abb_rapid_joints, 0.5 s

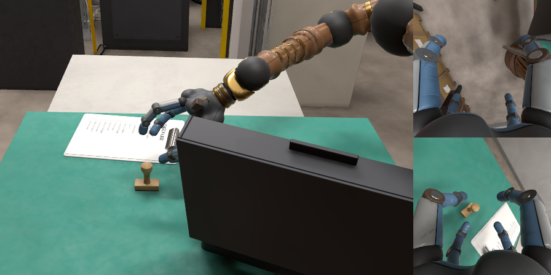R joints 32 56 -83 87 17 -54 141, 923 -43 135, 78 18 -61, 23 -97 0, 97, tips 0 -58 179, 58 0 179, 0 58 179, -58 0 179. L joints -7 92 90 123 -87 -93 3, 420 613 278, 10 -3 -99, 47 -88 7, 195, tips 0 110 179, 110 0 179, 0 -110 179, -110 0 179. Torso joints 404. Camera 885 917 814, -6 -82 -56, -100 4 5
T_ROB_R: MoveAbsJ [31.5,55.6,-83.4,86.8,17.0,-54.4,140.5], vmax, fine, tool0;
T_ROB_R: g_MoveTo 96.5;
T_ROB_R: Set_thumb [0.0,-57.9,179.0];
T_ROB_R: Set_index [58.2,0.0,179.0];
T_ROB_R: Set_middle [0.0,58.2,179.0];
T_ROB_R: Set_ring [-58.2,0.0,179.0];
T_ROB_L: MoveAbsJ [-6.6,91.9,90.5,122.6,-86.7,-92.6,2.5], vmax, fine, tool0;
T_ROB_L: g_MoveTo 195.4;
T_ROB_L: Set_thumb [0.0,109.8,178.8];
T_ROB_L: Set_index [109.9,0.0,178.8];
T_ROB_L: Set_middle [0.0,-109.9,178.8];
T_ROB_L: Set_ring [-109.9,0.0,178.8];
Set_torso [403.6];

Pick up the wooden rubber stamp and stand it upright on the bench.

T_ROB_R: MoveAbsJ [30.1,54.9,-84.0,82.7,15.8,-51.0,141.3], vmax, fine, tool0;
T_ROB_R: g_MoveTo 61.5;
T_ROB_R: Set_thumb [0.0,-40.9,179.0];
T_ROB_R: Set_index [42.0,0.0,179.1];
T_ROB_R: Set_middle [0.0,42.0,179.1];
T_ROB_R: Set_ring [-43.0,0.0,179.1];
T_ROB_L: MoveAbsJ [-6.6,92.0,90.3,122.6,-86.9,-92.7,2.5], vmax, fine, tool0;
Set_torso [402.0];
